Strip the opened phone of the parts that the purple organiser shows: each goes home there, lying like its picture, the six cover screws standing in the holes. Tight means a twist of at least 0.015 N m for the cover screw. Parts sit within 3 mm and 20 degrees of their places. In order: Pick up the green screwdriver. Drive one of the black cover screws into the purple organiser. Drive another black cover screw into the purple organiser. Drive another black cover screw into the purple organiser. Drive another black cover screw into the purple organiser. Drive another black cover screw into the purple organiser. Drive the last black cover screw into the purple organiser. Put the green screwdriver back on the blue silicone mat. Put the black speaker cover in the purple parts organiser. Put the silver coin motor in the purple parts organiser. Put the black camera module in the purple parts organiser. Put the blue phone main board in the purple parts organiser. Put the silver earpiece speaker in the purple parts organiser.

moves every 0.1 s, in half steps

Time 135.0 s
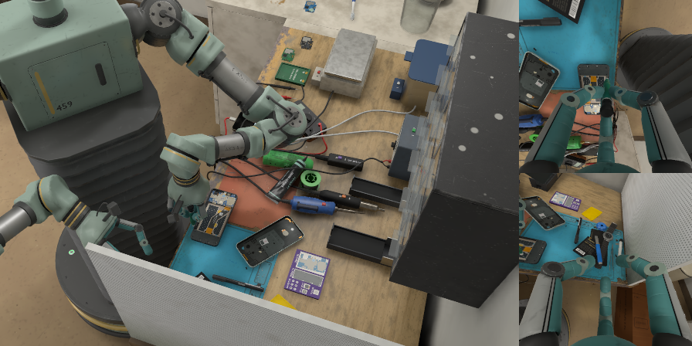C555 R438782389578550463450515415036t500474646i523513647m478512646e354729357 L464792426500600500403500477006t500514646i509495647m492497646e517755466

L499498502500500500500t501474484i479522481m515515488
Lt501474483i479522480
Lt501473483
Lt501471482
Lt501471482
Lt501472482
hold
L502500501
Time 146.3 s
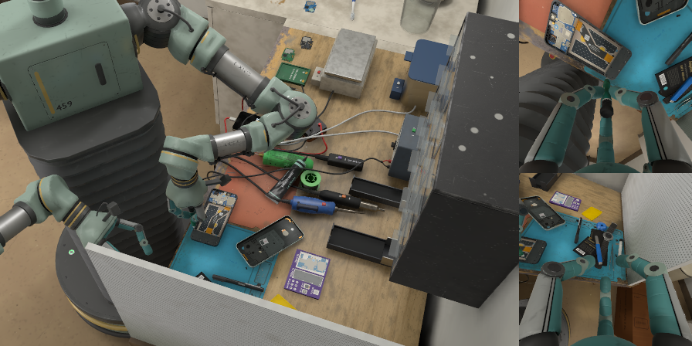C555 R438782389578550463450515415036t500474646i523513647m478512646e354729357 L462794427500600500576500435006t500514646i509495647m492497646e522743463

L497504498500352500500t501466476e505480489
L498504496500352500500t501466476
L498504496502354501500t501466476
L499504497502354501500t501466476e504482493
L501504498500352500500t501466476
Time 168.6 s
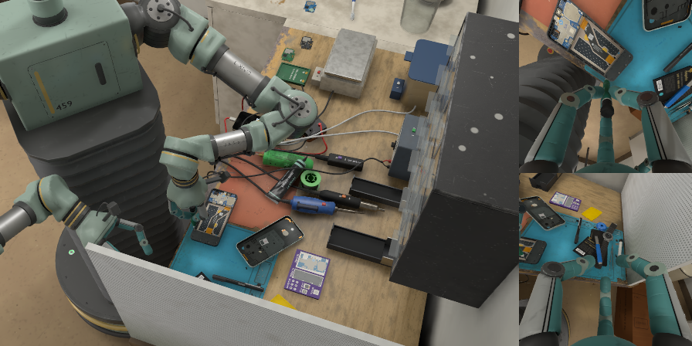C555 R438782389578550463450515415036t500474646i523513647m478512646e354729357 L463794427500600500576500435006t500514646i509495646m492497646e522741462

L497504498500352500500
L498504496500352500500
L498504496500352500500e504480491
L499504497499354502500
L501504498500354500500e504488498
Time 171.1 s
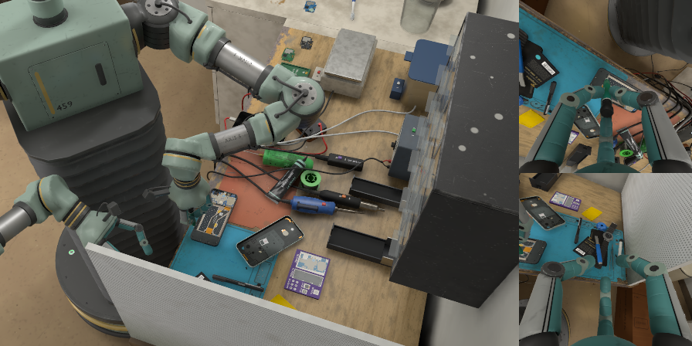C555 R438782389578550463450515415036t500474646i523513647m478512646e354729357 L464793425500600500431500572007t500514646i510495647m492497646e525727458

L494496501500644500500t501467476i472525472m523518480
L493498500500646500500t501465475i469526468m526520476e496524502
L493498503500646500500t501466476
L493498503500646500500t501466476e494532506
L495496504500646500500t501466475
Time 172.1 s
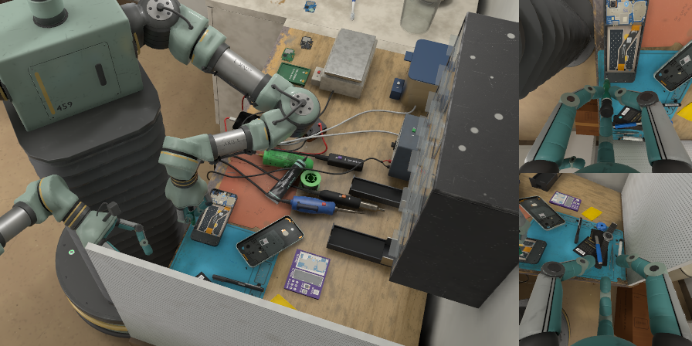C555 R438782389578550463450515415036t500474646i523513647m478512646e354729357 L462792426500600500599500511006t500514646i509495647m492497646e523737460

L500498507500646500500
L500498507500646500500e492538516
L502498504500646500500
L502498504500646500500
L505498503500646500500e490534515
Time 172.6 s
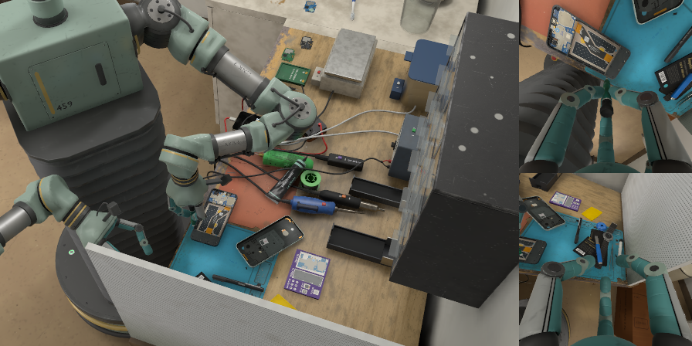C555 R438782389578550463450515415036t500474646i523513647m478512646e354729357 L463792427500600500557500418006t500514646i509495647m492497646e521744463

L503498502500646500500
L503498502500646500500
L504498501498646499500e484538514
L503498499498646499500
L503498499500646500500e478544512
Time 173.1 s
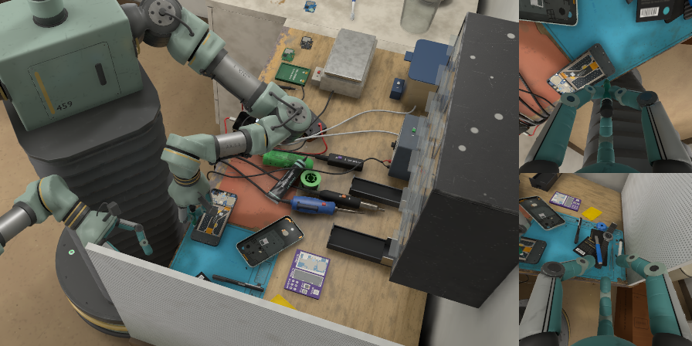C555 R438782389578550463450515415036t500474646i523513647m478512646e354729357 L464792427500600500456500410006t500514646i509495647m492497646e519751466

L501496498500646500500
L501498498500640500500
L499500497500602500500
L500502500500556500500
hold
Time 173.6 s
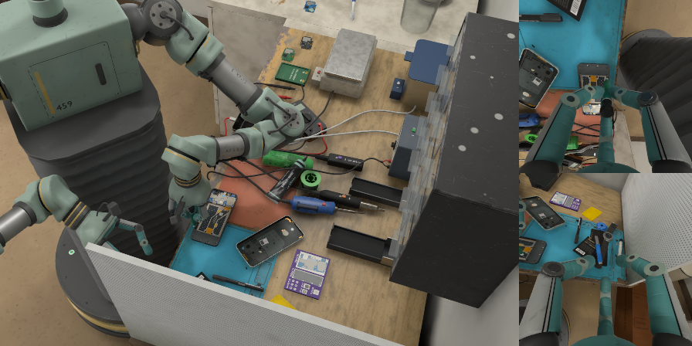C555 R438782389578550463450515415036t500474646i523513647m478512646e354729357 L464793426500600500403500476006t500514646i509495647m492497646e515757468

L499500502t501470480i475524475m521517483
Lt501474484i479522481m516515488
Lt501474483m516515487
Lt501473483
Lt501471481i479522480
hold
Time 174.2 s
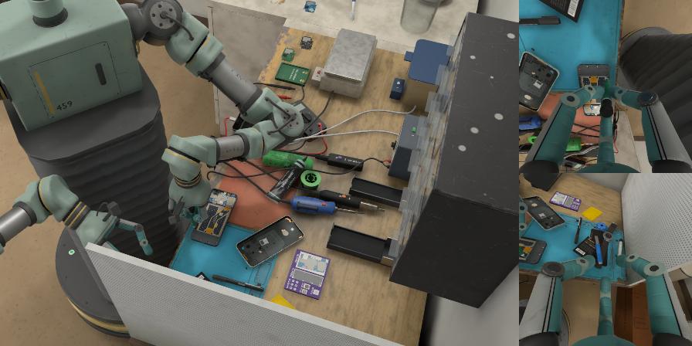C555 R438782389578550463450515415036t500474646i523513647m478512646e354729357 L464793426500600500403500477007t500514646i510495647m492497646e515758468

hold
Lt501472482
L498500503e504496501
L498502503e504496501
L499506504500496500500e505496503
L499506504500458500500
L499504504500412500500t501471481i477523478m518516485
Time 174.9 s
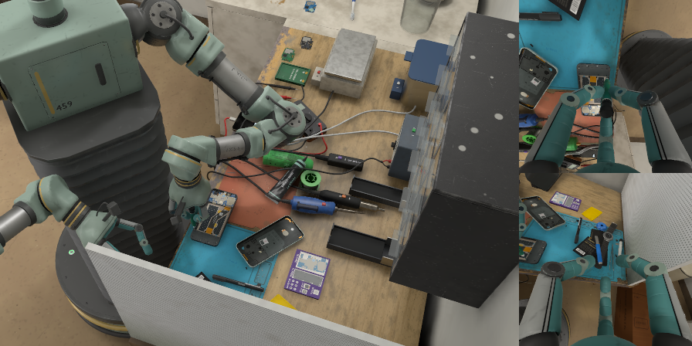C555 R438782389578550463450515415036t500474646i523513647m478512646e354729357 L464794426500600500404500472007t500514646i510495647m492497646e516756468

L497504505500372500500t501469479i474524474m522518481e515472495
L494504506500358500500t501467477i471525470m525519477
L494504506500354500500t501466476i469526468m526520476e513474492
L494504506500352500500t501466476e513474492
L495504504502352501500t501466476e511474490
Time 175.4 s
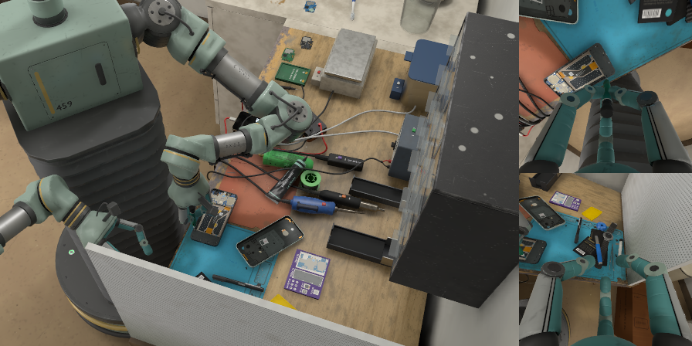C555 R438782389578550463450515415036t500474646i523513647m478512646e354729357 L464794427500600499469499405006t500514646i509495646m492497646e520749466

L493504503502352501500
L494504501502352501500e508474488
L494504501500352500500
L496504499500352500500
L496504499500352500500e505478489
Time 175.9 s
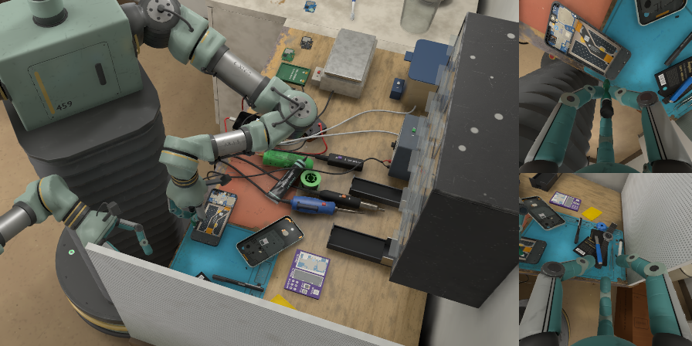C555 R438782389578550463450515415036t500474646i523513647m478512646e354729357 L463794427500600499576499435006t500514646i509495646m492497646e522742463

L497504498502352501500
L497504498502352501500
L498504496500354500500e504480491
L499504497500354500500
L499504497500352500500
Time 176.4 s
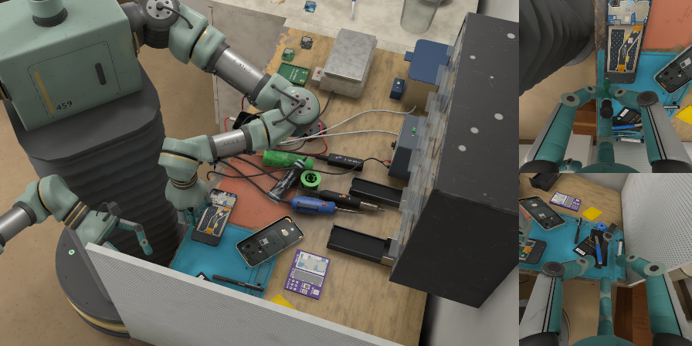C555 R438782389578550463450515415036t500474646i523513647m478512646e354729357 L462794425501600500594500535006t500514646i509495646m492497646e523737460

L502504497500352500500e505484496
L503504499499352502500
L503504499499352502500
L504504501500352500500e506484499
L504504501500352500500
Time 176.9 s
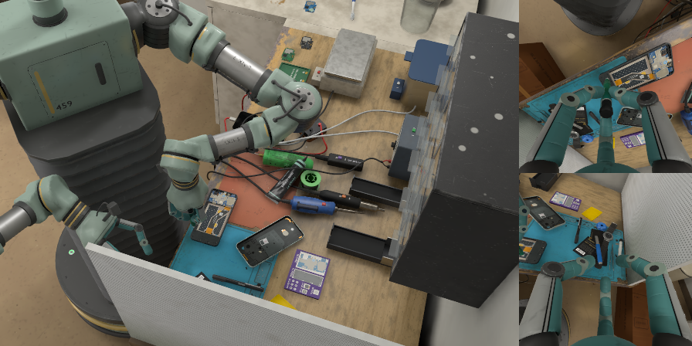C555 R438782389578550463450515415036t500474646i523513647m478512646e354729357 L463794425500600500514500599006t500514646i509495647m492497646e524731459

L503504502500352500500
L504504505500352500500e506486502
L504504505500352500500
L504502505500358500500
L504498505500396500500
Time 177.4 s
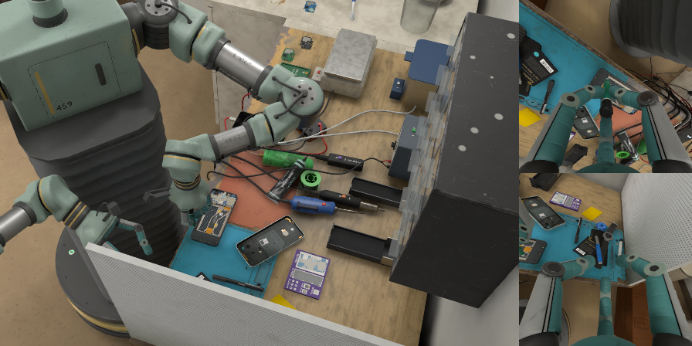C555 R438782389578550463450515415036t500474646i523513647m478512646e354729357 L464794425500600500421500562006t500514646i509495647m492497646e525727458

L501492506500442500500
hold
L498492503t501470480i475524475m521517482
Lt501474484i479522481m516515488
Lt501474484
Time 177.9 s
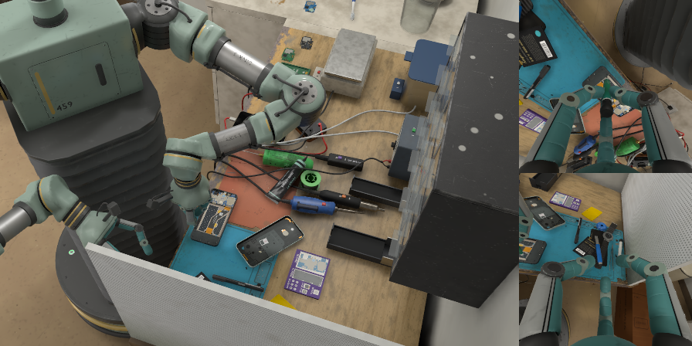C555 R438782389578550463450515415036t500474646i523513647m478512646e354729357 L464793426500600500412500548007t500514646i510495647m492497646e525725458

Lt501473483m516515487
L498498499500504500500t501471480i479522480
L498496499500542500500e499510502
L496494499500588500500t501471481
L496494499500628500500t501472482
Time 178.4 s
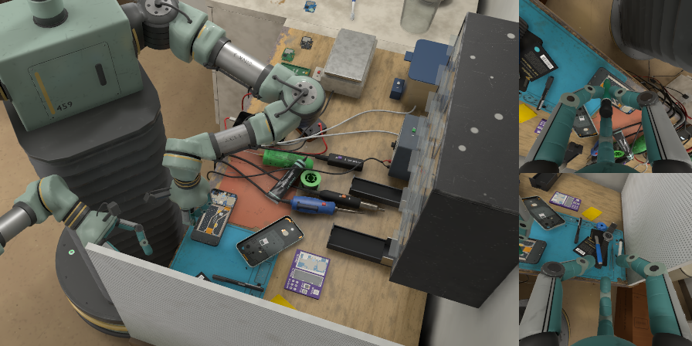C555 R438782389578550463450515415036t500474646i523513647m478512646e354729357 L464793425500600500424500565007t500514646i510495647m492496646e525726458

L496494499500642500500t501470480i475524476m520517483e497526505
L494496501500646500500t501468477i472525472m524519479
L494498501500646500500t501466475i469526468m527520475
L493498503500646500500t501467476
L493498503500646500500t501467476e496530507
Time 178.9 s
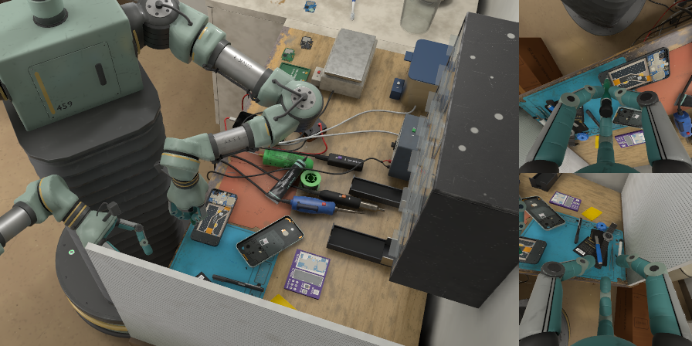C555 R438782389578550463450515415036t500474646i523513647m478512646e354729357 L463792425500600500529500596006t500514646i510495647m492497646e524730459

L493498503500646500500t501467476
L495498504500646500500
L495498504500646500500e494528506
L496498507500646500500
L497498508500646500500
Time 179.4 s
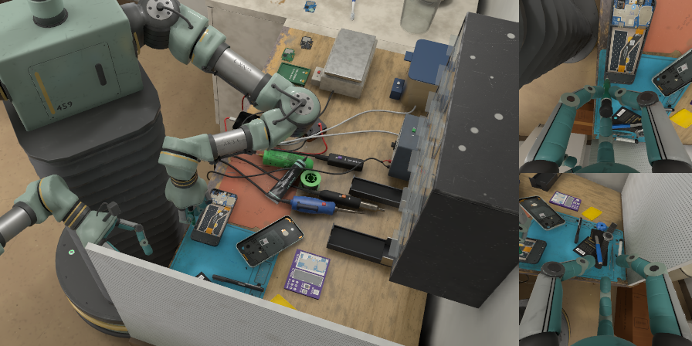C555 R438782389578550463450515415036t500474646i523513647m478512646e354729357 L462792426500600500598500521006t500514646i510495647m492497646e523736460

L497496508500646500500e494532513
L500496507500646500500e493534515
L500498507500646500500
L501498506500646500500
L504498505500646500500e491534513
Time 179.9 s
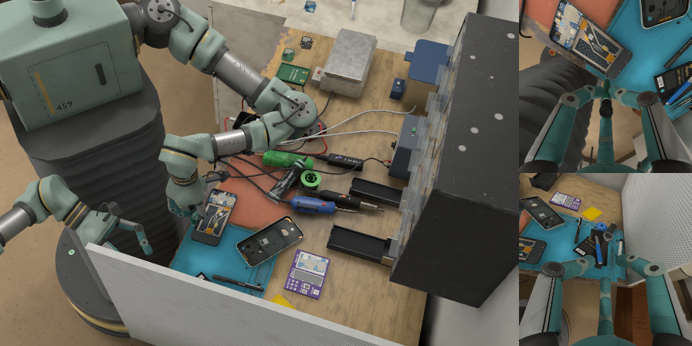C555 R438782389578550463450515415036t500474646i523513647m478512646e354729357 L463792427500600500566500424006t500514646i510495647m492497646e522742463

L503498502500646500500
L503498502500646500500
L503498502498644499500e486536515
L503496502498644499500
L503498502500646500500e483542515
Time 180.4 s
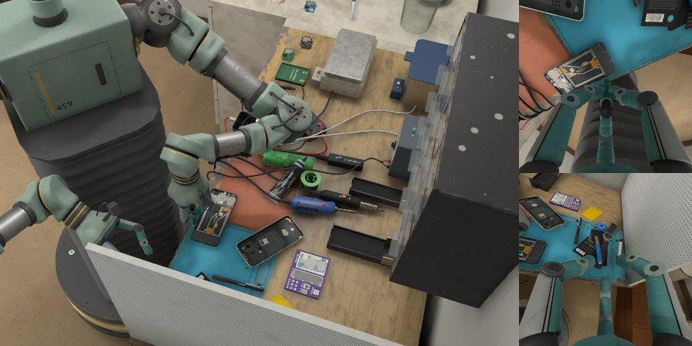C555 R438782389578550463450515415036t500474646i523513647m478512646e354729357 L464792427500600500476500403006t500514646i510495647m492497646e519749465

L503498499500646500500
L504498498500646500500
L502498497500640500500e478538507
L501500498500602500500
L498502499500556500500
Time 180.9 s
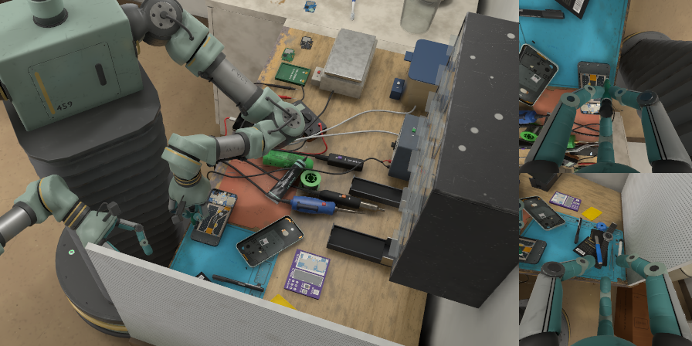C555 R438782389578550463450515415036t500474646i523513647m478512646e354729357 L464792426500600500404500473006t500514646i510495647m492497646e516757467

hold
L499500502500504500500t501471481i474524475m521518482
Lt501474484i479522480m516516486
Lt501474484
Lt501474484
Lt501472483
Lt501472482
hold
L499498502e503494499
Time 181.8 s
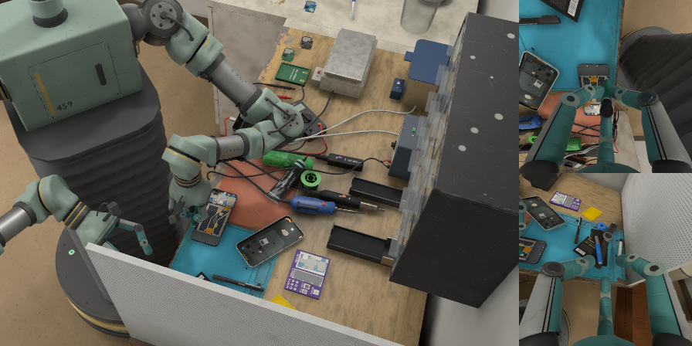C555 R438782389578550463450515415036t500474646i523513647m478512646e354729357 L465793426500600500403500477007t500514646i510496647m492497646e515758468

L499500502e506492499
L499504502e504494501
L499508502500494500500e502500504
L498506503500458500500
L497504505500412500500t501471482i476522478m518517485
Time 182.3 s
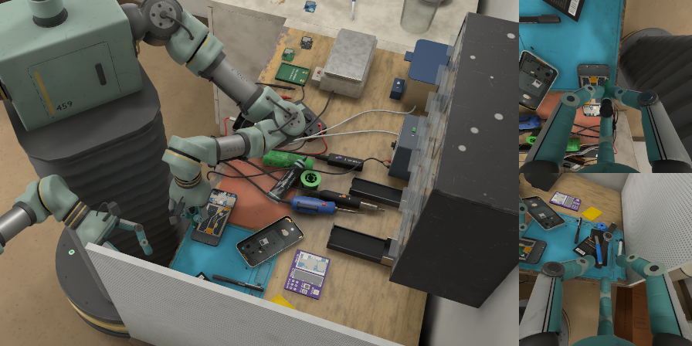C555 R438782389578550463450515415036t500474646i523513647m478512646e354729357 L464794426500600500404500472007t500514646i510496647m492497646e516756468

L496504507500374500500t501469480i473524474m521518481
L496504507500358500500t501467477i470525470m525520477e516472494
L496504507500352500500t501467476i469525468m526521475e513474494
L494504506500352500500t501467476e510476492
L492504505500352500500t501467476e509474489
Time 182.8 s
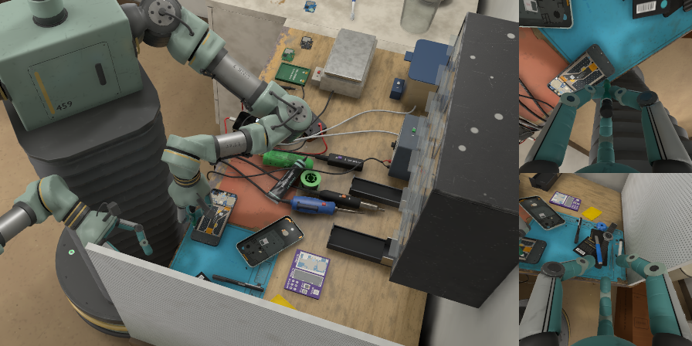C555 R438782389578550463450515415036t500474646i523513647m478512646e354729357 L464794427500600500459500409006t500514646i510496647m492497646e520749466

L493504503500352500500e508474488
L494504501502352501500
L494504501502352501500
L494504498502352501500e506476487
L494504498500352500500
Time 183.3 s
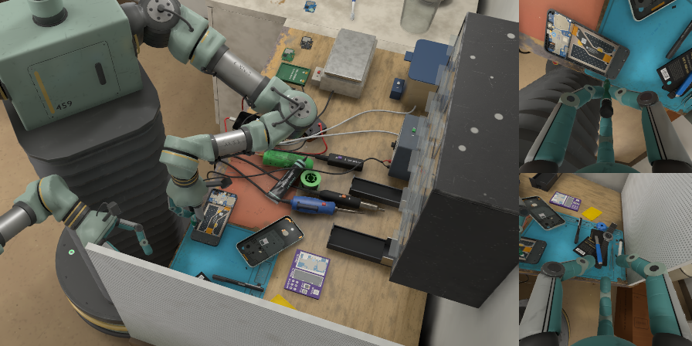C555 R438782389578550463450515415036t500474646i523513647m478512646e354729357 L463794427500600500569500427006t500514646i510496646m492497646e522742463

L495504497500352500500
L497504498500352500500e503480488
L498504496500354500500
L499504497500354500500
L501504496500352500500e504482493
